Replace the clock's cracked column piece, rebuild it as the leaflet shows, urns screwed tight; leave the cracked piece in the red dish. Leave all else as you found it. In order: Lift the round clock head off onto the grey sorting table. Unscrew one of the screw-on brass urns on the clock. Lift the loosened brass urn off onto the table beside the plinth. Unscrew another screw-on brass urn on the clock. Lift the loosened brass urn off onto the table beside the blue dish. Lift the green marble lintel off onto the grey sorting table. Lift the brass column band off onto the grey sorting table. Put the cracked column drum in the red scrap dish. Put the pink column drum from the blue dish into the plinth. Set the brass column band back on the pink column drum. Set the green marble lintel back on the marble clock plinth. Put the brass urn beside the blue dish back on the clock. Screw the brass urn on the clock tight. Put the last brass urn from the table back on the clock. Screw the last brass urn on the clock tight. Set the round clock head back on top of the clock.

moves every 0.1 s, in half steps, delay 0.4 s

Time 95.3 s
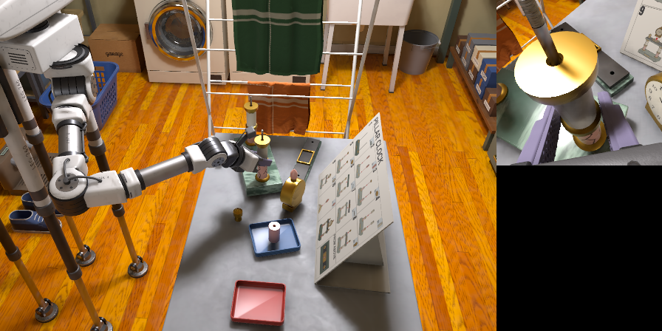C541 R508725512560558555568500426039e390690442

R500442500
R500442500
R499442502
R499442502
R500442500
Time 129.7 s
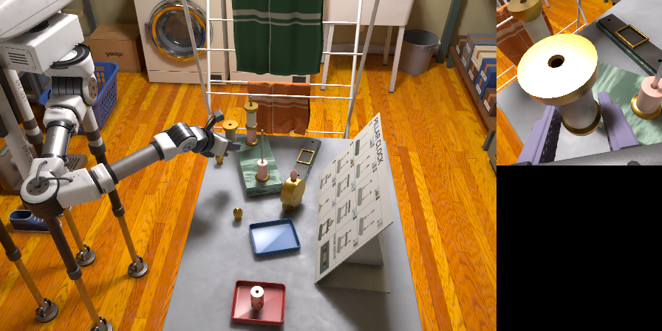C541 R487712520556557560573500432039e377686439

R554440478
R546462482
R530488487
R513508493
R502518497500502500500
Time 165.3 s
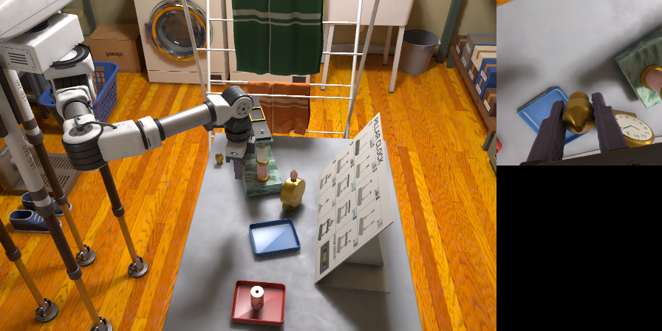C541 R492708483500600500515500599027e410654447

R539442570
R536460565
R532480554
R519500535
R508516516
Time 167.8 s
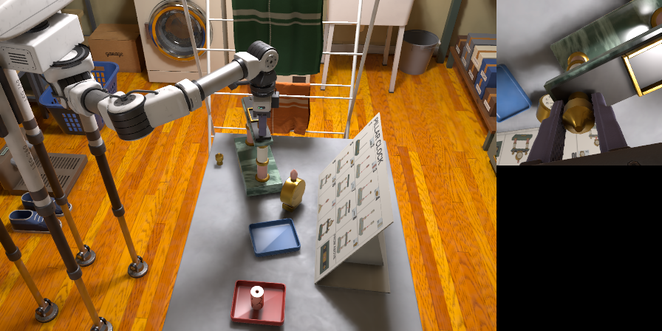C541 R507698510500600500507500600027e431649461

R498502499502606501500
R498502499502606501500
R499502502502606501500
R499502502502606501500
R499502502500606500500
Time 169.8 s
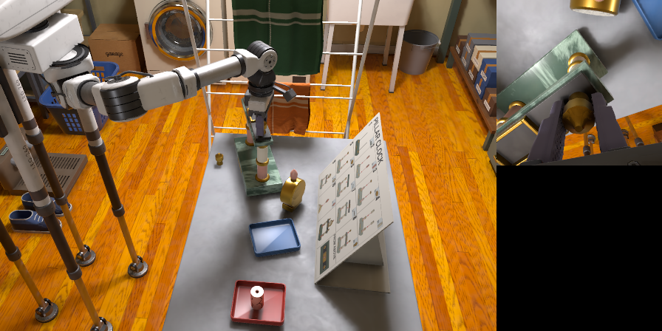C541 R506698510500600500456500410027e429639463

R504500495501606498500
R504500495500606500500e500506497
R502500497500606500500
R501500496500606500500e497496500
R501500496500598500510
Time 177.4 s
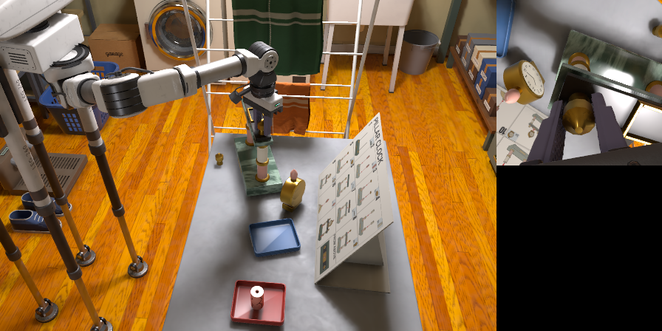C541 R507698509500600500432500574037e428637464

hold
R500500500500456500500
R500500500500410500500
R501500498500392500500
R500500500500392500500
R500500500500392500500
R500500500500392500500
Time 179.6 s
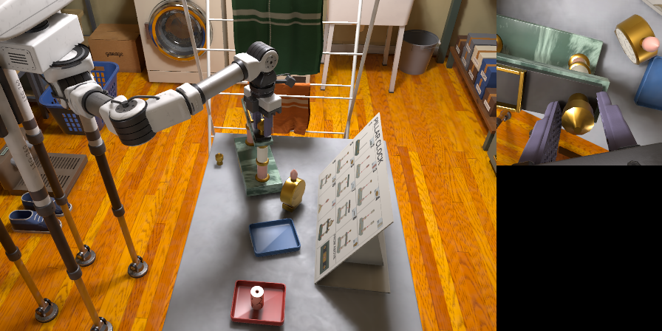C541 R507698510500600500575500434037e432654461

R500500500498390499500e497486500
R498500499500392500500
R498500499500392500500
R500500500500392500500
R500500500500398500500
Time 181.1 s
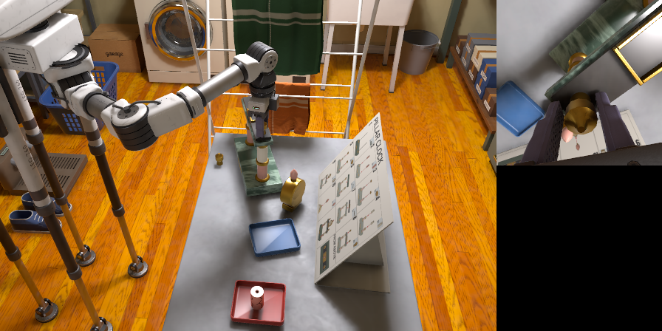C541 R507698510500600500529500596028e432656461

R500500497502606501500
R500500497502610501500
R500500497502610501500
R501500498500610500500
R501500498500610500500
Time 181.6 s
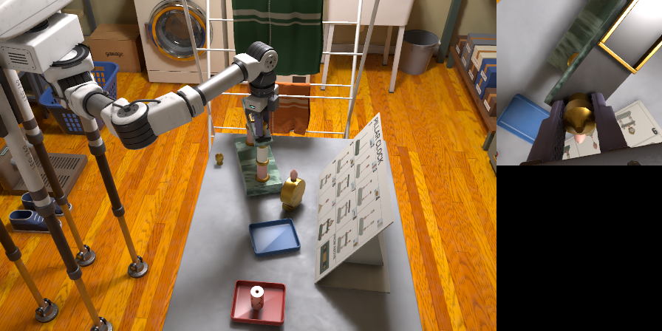C541 R507698510500600500565500576027e432654461

R501500498500612500500
R501500498500612500500
R501500498502610501500
R501500498502610501500
R501500498502610501500
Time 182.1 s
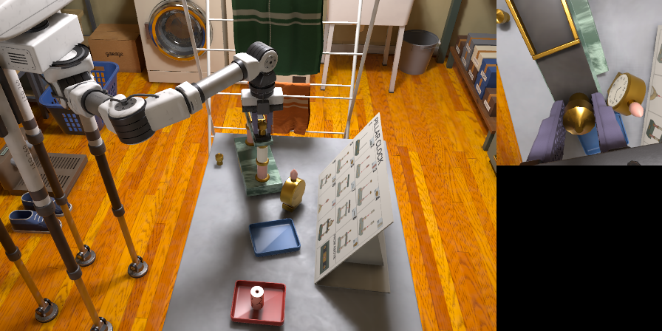C541 R507698510500600500599500486027e431650461

R503498500502610501500
R503498500502610501500
R503498500502610501500
R503498500502612501500
R503498500500612500500
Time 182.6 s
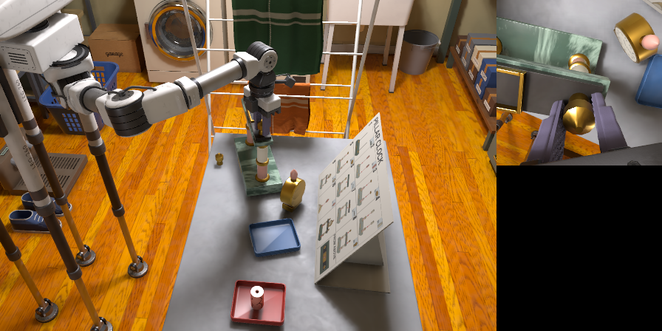C541 R507698510500600500541500409027e430645461

R504498498501610498500
R504498498501610498500
R502498497500610500500e501506498
R502498497500610500500
R502498497500610500500e499494502
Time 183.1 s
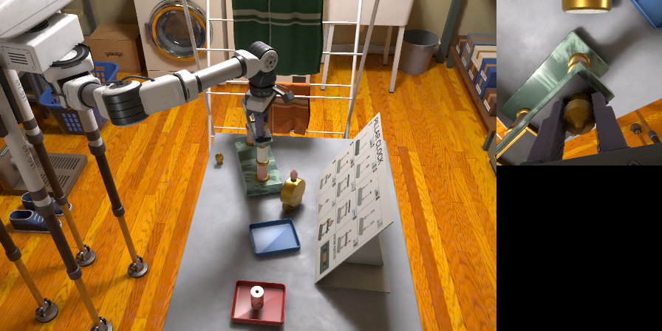C541 R507698510500600500444500417027e429639463

R502498497500612500500e501504498
R502498497500612500500
R501498498500610500500e498490503
R501498498500602500510
R501498498500566500500
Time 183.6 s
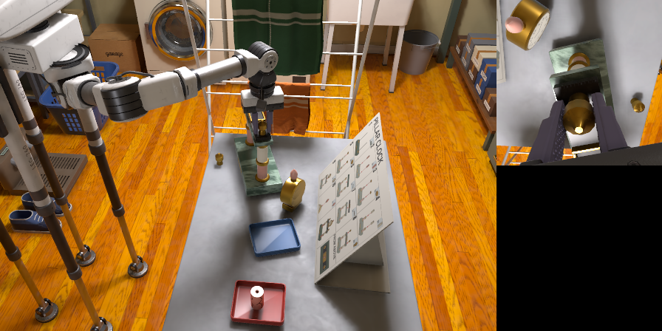C541 R507698510500600500400500502027e429639463

R501498498500526500500
hold
hold
hold
hold
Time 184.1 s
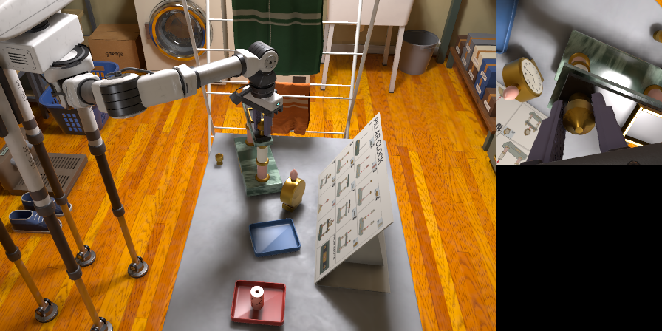C541 R507698510500600500431500573027e428637464

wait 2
R500500500500456500500
R500500500500410500500
R501500498500392500500
R498500499500392500500
R500500500500392500500
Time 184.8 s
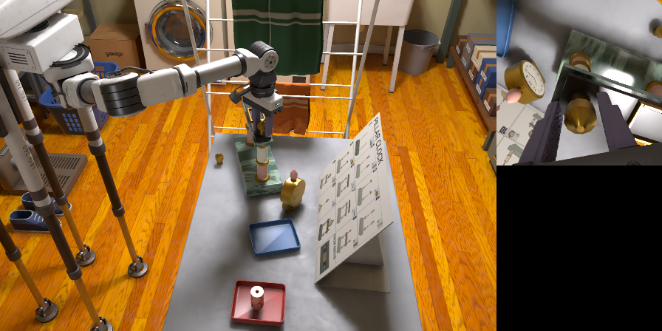C541 R507698509500600500429500571037e428637464

R500500500498392499500
R500500500500392497500
R498500499500392500500e505528494
R500500500500392500500
R502502501500392500500
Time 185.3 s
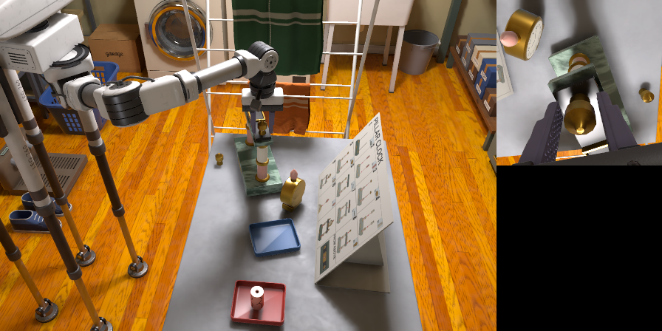C541 R507698509500600500402500480037e430643462

R500502500500392500500
R500500500498392499500
R500500500498392499500
R500500500500390500500
R500500500500390500500
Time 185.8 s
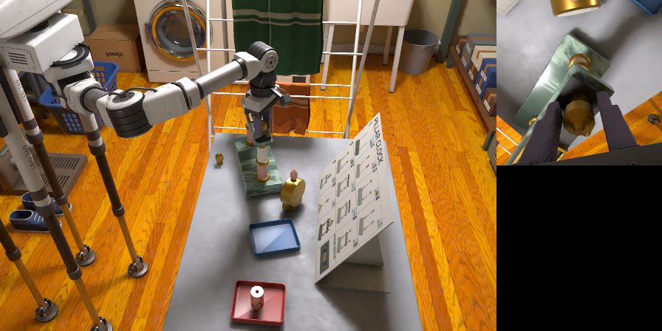C541 R507698510500600500464500407037e431649461

R498500499500392500500
R498500499500392500500
R501500498500392500500
R501500498500392500500
R500500500500392500500
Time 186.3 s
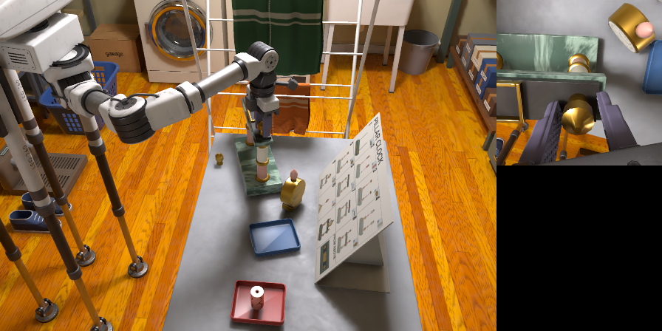C541 R507698510500600500560500420037e431652461

R499500502500392500500e500500500
R500500500500392500500e497490500
R500500500500392500500
R500500500500390500500
R500500500500390500500
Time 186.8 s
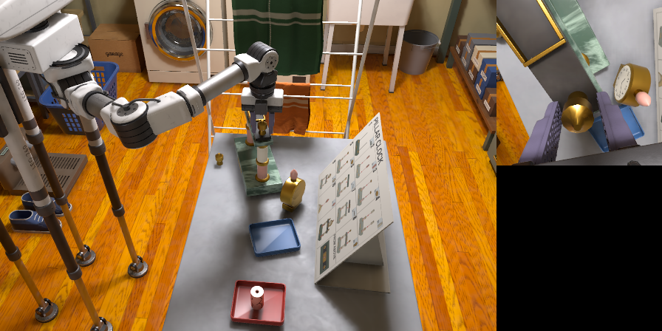C541 R507698509500600500600500508037e432655461

R500500500500400500500
R500500500500436500500
hold
hold
R500500500500500500463
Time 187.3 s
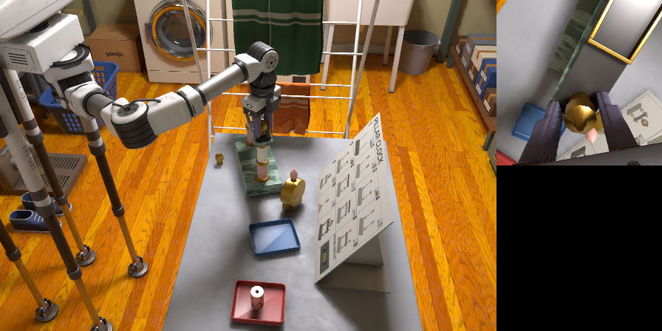C541 R507698509500600500547500588037e432656461

hold
hold
hold
hold
hold
R500500497500508500500
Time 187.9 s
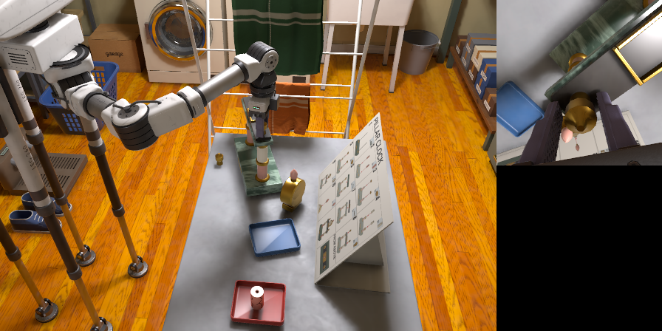C541 R507698509500600500529500596036e432656461

R500500497500546500500
R500500497500586500500
R500500497500606500500
R500500497500610500500
R500500497500612500500
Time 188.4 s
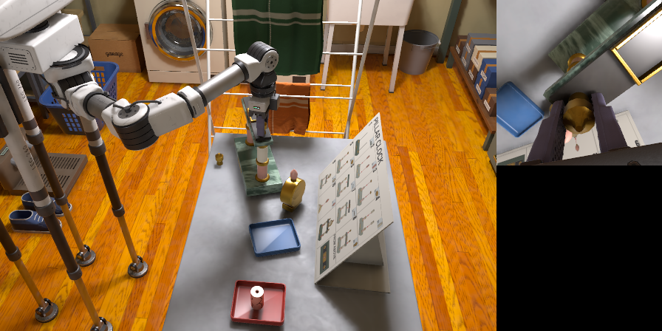C541 R507698510500600500534500594027e432656461

R501500498500612500500
R501500498500610500500
R501500498500610500500
R501500498502612501500
R501500498502612501500
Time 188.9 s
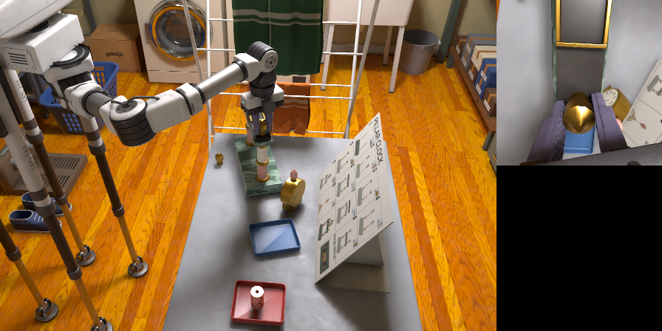C541 R507698510500600500597500525027e431652461

R501500498502610501500
R503500500502610501500
R503500500502612501500
R503500500502612501500
R503500500502610501500
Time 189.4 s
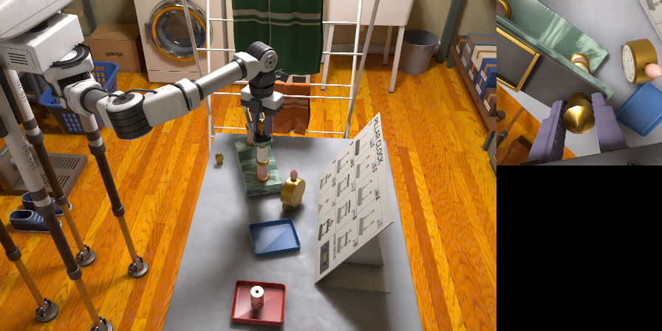C541 R507698510500600500572500431027e430647461

R503498500502610501500e499484504
R504498498502612501500
R504498498500612500500
R504498498500612500500
R504498498500612500500e502502501
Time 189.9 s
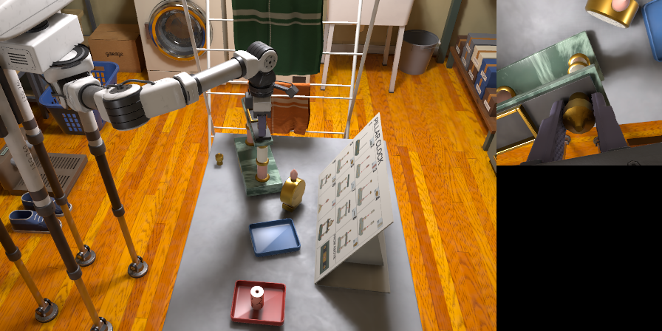C541 R506698510500600500480500402027e429642462

R502498497500612500500
R502498497500612500500
R501498498500612500500e500500500
R503498500500606500500e502512497
R503498500500568500500
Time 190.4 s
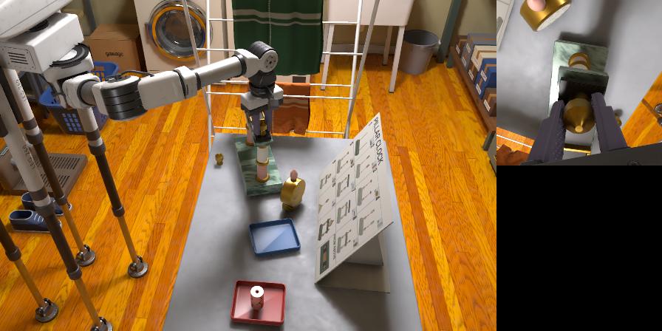C541 R507698510500600500406500465027e429639463

R503498500500528500500
hold
R503498502501504498500
hold
hold
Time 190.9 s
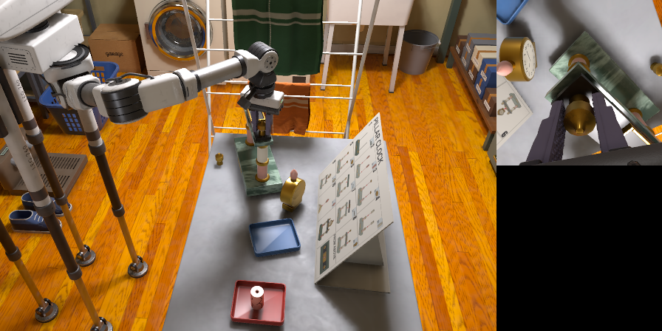C541 R506698509500600500409500541028e429639463

R503498502500502500523
hold
hold
hold
hold
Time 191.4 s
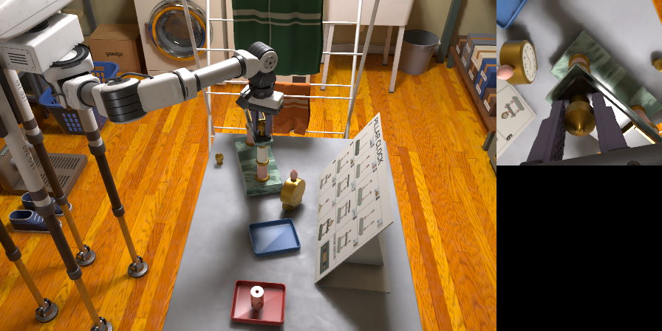C541 R506698509500600500410500543027e429639463

hold
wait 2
R500486500
R500468500
R500446500500496500500
R496430502500490500500
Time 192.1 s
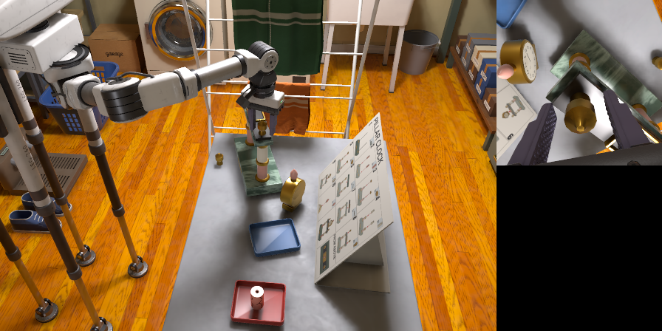C541 R507698509500600500410500544050e429639463

R486418512500480500500
R471420521500468500500
R455436536500462500500
R441456548498462499500
R433480555500464500500e490508487
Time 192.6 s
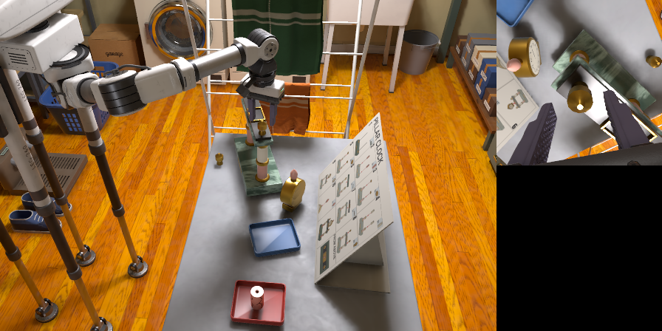C541 R506685510500600501408500539050e427633465

R429502557500464500500e502534481
R433526555500462500500e503536482
R438542551499462502500e503526487
R445558546500464503500e506528489
R454572540502464501500e510540487
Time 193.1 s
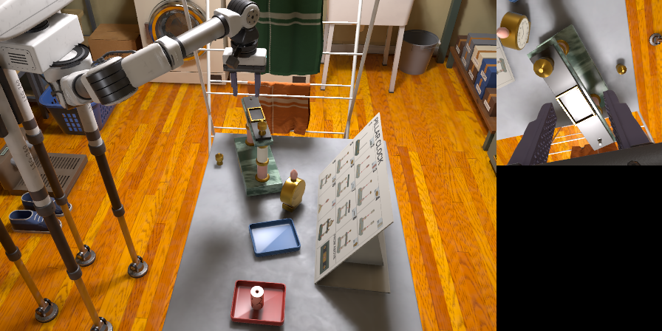C541 R492673522501600500400501506050e424631463

R463582532500462500500
R469586527500462500500
R476590522500464500500
R481592515500464500500e508534493
R486594512500462500500
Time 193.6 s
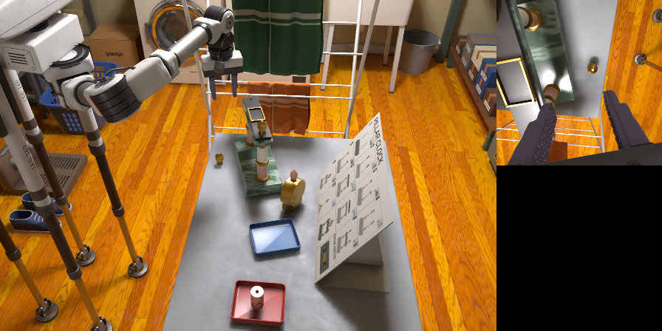C541 R477687534500600500404500471050e426640460

R490592510500462500500
R494592508500464500500
R496586505500466500500
R496566502500474500500
R497542500500484500500
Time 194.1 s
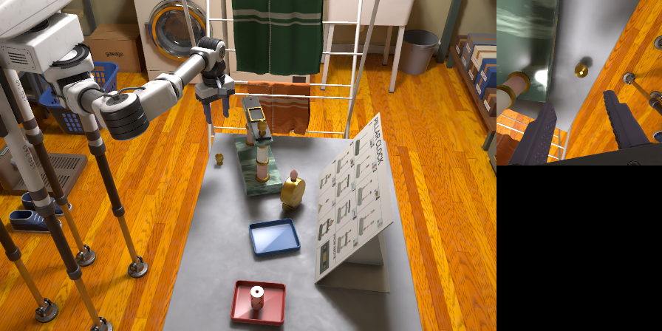C541 R471712539500600500420500440050e429651459

R500520500
R500506500500498500500
hold
hold
R500514500
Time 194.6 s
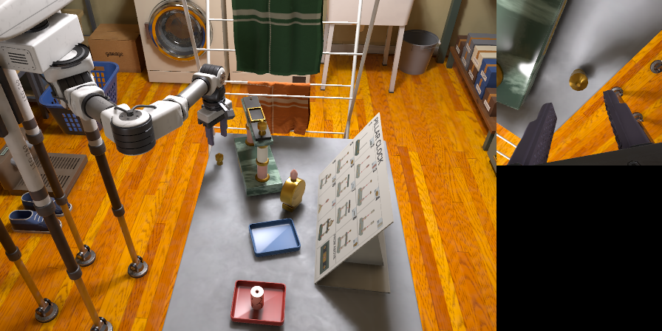C541 R470729540500600500436500423050e431659459

R502532501
R502552501
R502564501
R499570502
R499566502
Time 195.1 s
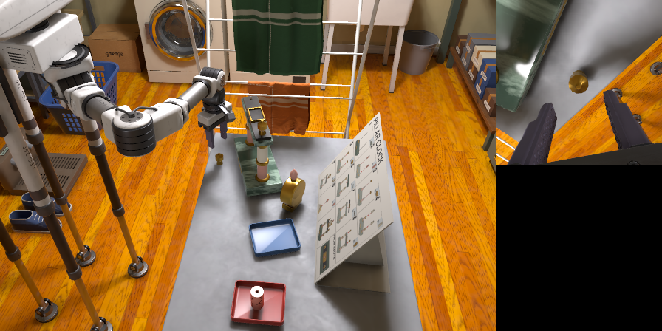C541 R470733540500600500437500423050e431661459

R500554500
R500538500
R500520500
hold
R500500500
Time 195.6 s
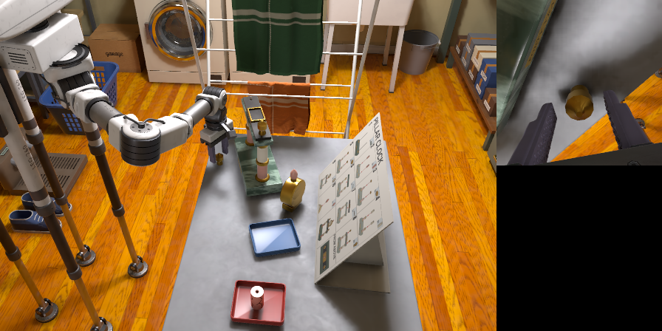C541 R470750540500600500437500423050e433669460

R500500500500500500460
R500500500500500500460
R500500500500500500460
R500500500500500500460
R500500500500500500468
hold
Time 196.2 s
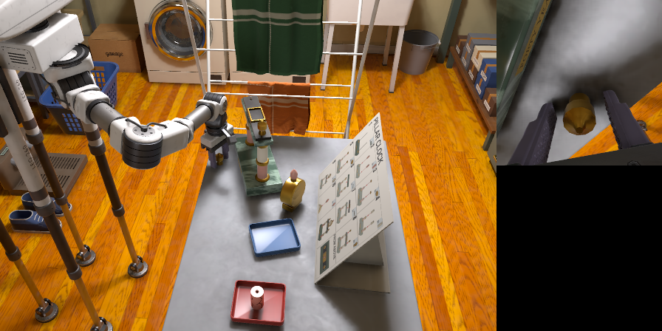C541 R470752540500600500437500423046e433671460

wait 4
R500490500
R500480500
R500466500
R498456499
R500460500
